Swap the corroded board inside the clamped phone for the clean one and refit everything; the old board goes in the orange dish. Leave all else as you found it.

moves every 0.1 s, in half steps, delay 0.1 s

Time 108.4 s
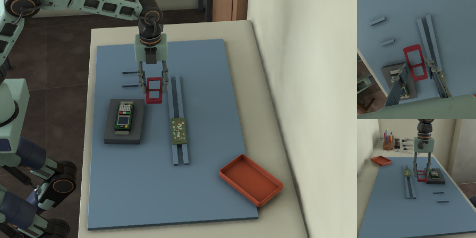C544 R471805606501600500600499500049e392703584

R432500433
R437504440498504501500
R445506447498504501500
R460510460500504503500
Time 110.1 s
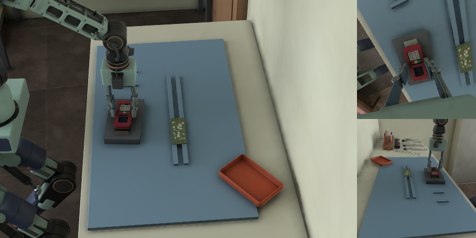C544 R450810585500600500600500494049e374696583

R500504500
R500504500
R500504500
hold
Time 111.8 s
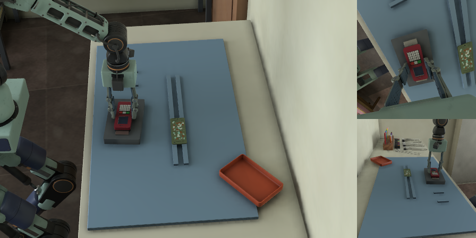C544 R450811585500600500600500494049e375696582

R500502500
R502500499
R502498499
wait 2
R500498500500500500510
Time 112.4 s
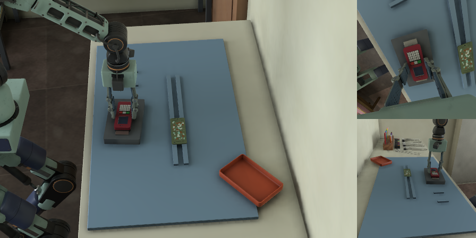C544 R450811585500600500600500494049e374696582

R500498500500500500509
hold
R500500500
R500498500
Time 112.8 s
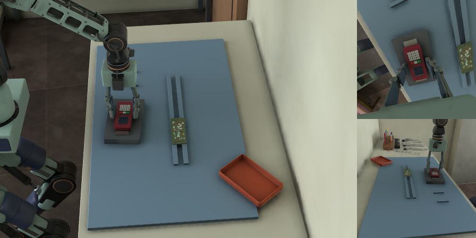C544 R450810585500600500600500494058e374696582

R500496500
R500490500
R500484500
R509482498497498500500
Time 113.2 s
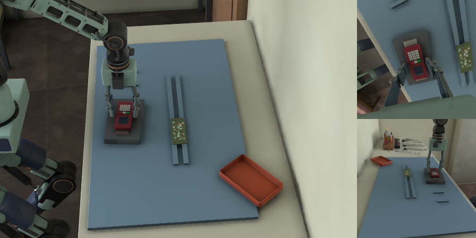C544 R450809585500600500600500494058e374696583

R525480494490498500500
R546482488480498500496
R565488483473496500500
R580496480468494501500
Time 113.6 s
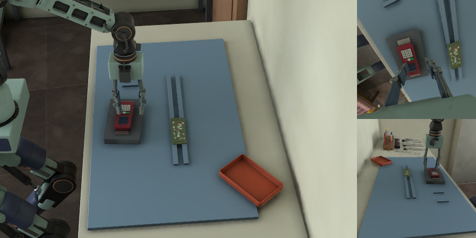C544 R457805583500599490600500495054e377697583

R589500478466494501500
R592504479464494499500
R593510477464494499500
R586518478466494498500
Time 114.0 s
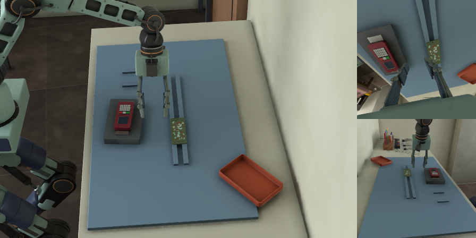C544 R476805578499594465600501500054e394705585

R573524480466494498500
R555526486468494497500
R532528493478494497500
R514522495486496498500
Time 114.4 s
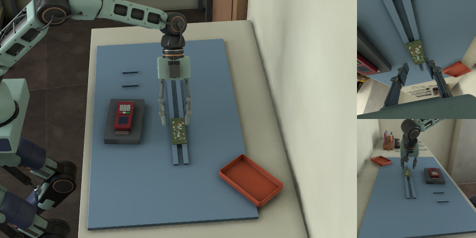C544 R490810575501583445600501503054e410717591

R505510496
hold
hold
hold
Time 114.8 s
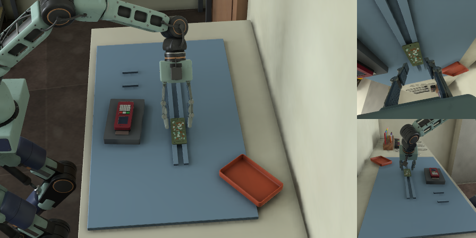C544 R491812574502581441600500504054e413719594

R500508500e501502492
R500514500
R499516498
R500512500
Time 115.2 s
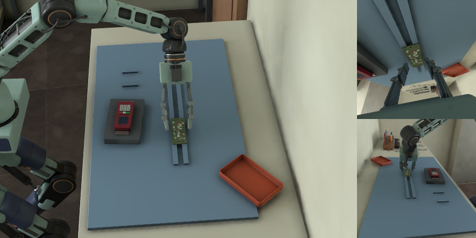C544 R491813574502581441600500504054e413720593

R500508500
R500506500
hold
R500504500
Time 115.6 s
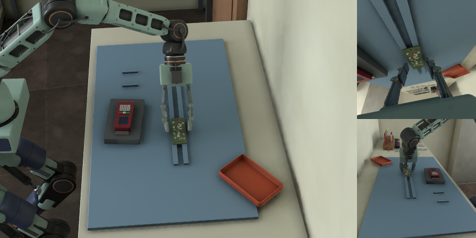C544 R491815574502581441600500504054e414720593

hold
hold
R499500498500500500487
hold
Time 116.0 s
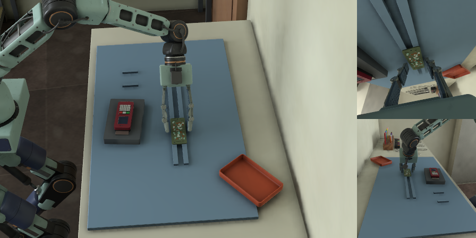C544 R491816574502581441600500504054e414721593

R500500500
hold
hold
R500500500500500500494
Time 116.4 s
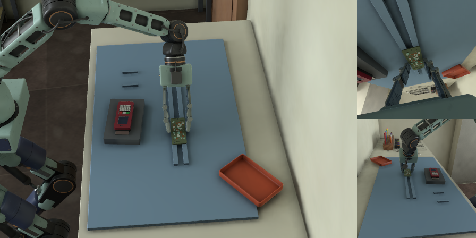C544 R491816574502581441600500504044e414721593

hold
hold
R500498500
R500496500
R500494500
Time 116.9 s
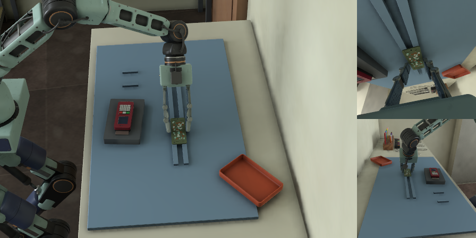C544 R491816574502581441600500504044e414721593

R500490500
R500486500
R502484499
R512482489500496500500
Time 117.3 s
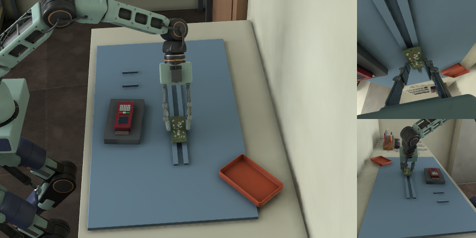C544 R491813574502581441600500504044e413720593

R523482478500490500500
R541484459500484500500
R555488443500478497500
R564492432500474497500
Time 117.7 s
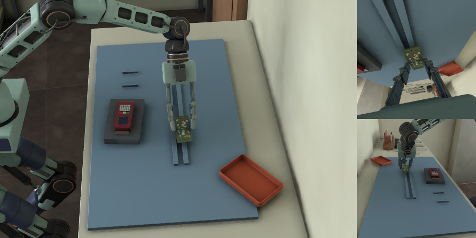C544 R496810569506581442599501511044e413720591

R567492429499472498500
R571494429499472498500
R571498429500472500500
R570498427499472498500
